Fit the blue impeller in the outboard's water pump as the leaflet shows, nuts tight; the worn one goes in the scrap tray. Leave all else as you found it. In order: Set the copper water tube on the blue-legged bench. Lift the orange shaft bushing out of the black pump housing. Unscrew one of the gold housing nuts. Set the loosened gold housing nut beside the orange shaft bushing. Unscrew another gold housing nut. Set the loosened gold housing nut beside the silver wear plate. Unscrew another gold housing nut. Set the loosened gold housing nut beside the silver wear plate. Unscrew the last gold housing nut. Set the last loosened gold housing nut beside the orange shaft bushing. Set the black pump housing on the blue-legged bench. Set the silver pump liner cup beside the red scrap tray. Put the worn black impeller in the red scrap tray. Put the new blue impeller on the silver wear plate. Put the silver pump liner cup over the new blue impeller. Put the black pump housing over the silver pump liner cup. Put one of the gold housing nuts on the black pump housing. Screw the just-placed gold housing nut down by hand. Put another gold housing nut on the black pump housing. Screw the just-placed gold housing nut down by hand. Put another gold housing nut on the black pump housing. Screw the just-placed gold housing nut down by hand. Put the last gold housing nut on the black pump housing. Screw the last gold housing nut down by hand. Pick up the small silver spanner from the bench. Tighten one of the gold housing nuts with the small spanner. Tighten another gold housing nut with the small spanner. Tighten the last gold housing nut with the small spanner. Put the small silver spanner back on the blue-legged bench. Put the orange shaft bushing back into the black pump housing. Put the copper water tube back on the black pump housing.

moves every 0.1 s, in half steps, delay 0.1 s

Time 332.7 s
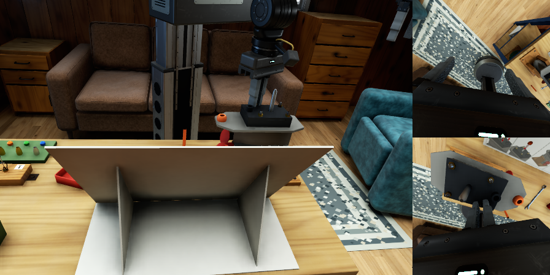C533 R536574406500600500410500455010e483482388 L640535451500600500421500439110e626455511

R500502500500626500500e502488504
R500502500500626502500
R500502500500626502500e500500500
R500502500500628500500e500490502
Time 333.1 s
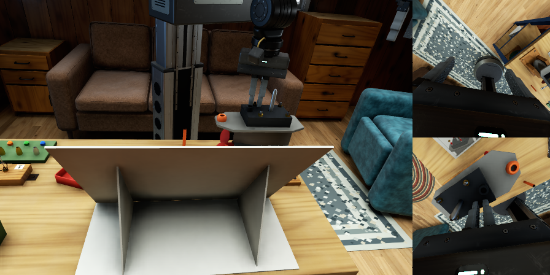C533 R536574406500600500408500540010e483483388 L640535451500600500421500439110e626455511

R500502500500626500500e502486504
R498502500500626500500
R498502500500626500500e496500498
R498502500500626500500e498486502
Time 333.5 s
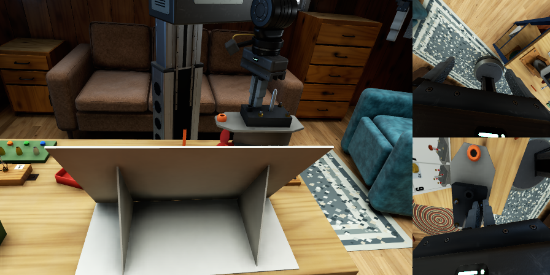C533 R536574406500600500472500596010e483482388 L640535451500600500421500439110e626455511

R498502500500618500510
R498502500500580500508
hold
hold
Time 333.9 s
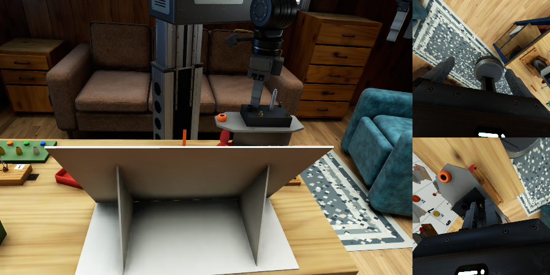C533 R536574406500600500537500593020e483482388 L640535451500600500421500439110e626455511

R500502500500492500500
R502502500500452500500
R500502502500406500500e507480508
R500502502500378500500
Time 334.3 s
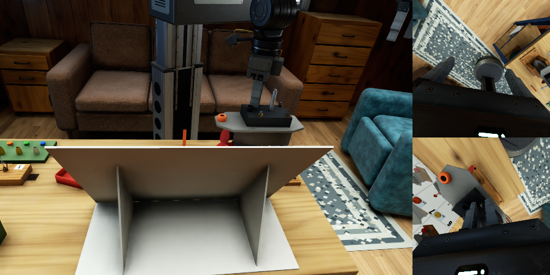C533 R536574406500600500518500598018e483481388 L640535451500600500421500439110e626455511

R500502500500374500500e507472510
R500502500500374500500
R500502500500374500500
R500502500500372500500e507476510
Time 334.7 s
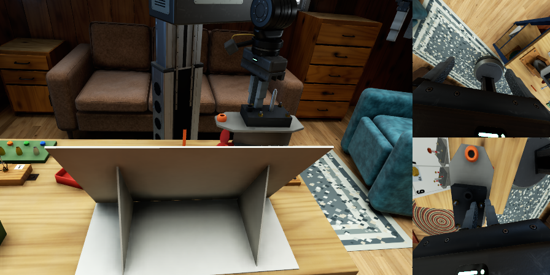C533 R536574406500600500437500578018e484477389 L640535451500600500421500439110e626455511

R500502500500372500500
R500500500500372500500
R498500500500372500500e507472512
R500502500500372500500
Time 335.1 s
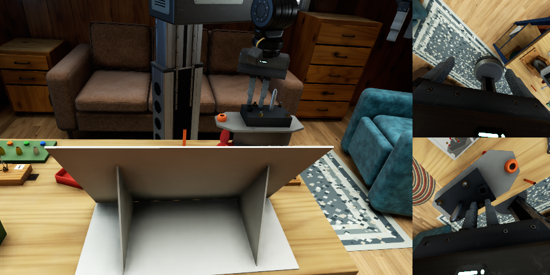C533 R536574406500600500400500502018e486474391 L640535451500600500421500439110e626455511

R500502500500372500500
R500502500500372500500e505474512
R500502500500374500500e500490504
R500502500500372500500
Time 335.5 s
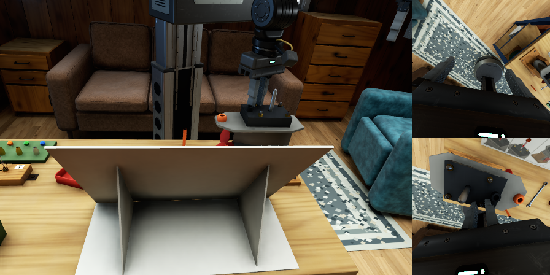C533 R536574406499600500434499425018e488470393 L640535451500600500421500439110e626455511

R498502500500374500500
R498502500500372500500e494494498
R500502500502374500500
R500502500502372500500
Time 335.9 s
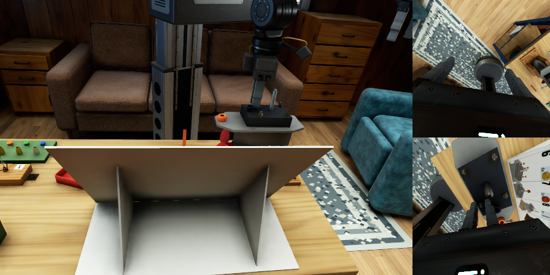C533 R536574406500600499516500401018e487471393 L640535451500600500421500439110e626455511

R500502500500374500500e494496498
R500502500500374500500
R500502500500374500500
R500500500500372500500e498498500
